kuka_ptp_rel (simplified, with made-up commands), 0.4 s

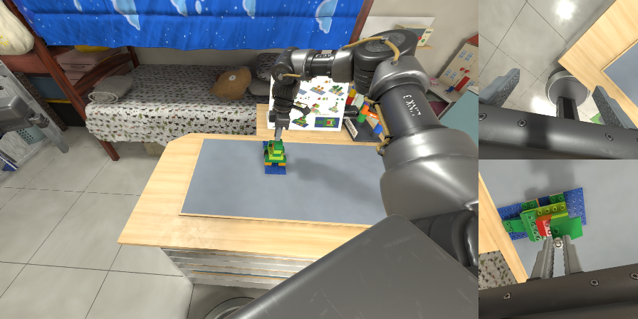R joints 107 41 -124 73 -72 19 60, 593 -439 170, 0 0 -100, -88 47 0, 15. L joints 130 20 -129 79 -75 41 142, 591 259 361, 0 0 -100, 0 -100 0, 110. Torso joints 731. Base. Head -26 46. Camera 123 -35 649, 63 -30 -72, -44 -90 0

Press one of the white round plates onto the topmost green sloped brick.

R: PTP_REL {A1 -0.09, A2 0.34, A3 0.10, A4 0.49, A5 0.10, A6 -0.32, A7 0.17}
R: GRIP(6.4)
L: PTP_REL {A1 0.03, A2 0.02, A3 0.03, A4 0.07, A5 -0.01, A6 -0.02, A7 0.05}
